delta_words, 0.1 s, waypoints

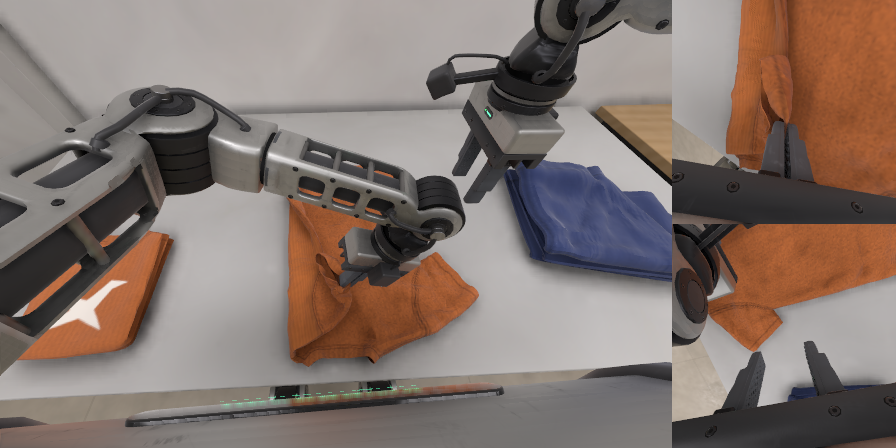R 193 262 260, -1 100 -1, -3 1 100, 45. L 22 416 173, -45 89 -5, 89 45 10, 2. Base. Head -4 55. Camera 1274, 0 82 57, 100 0 0

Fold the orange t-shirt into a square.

R left 1 tipaway 0 L right 4 down 13 tipleft 2 close 2 B500500500 E500500
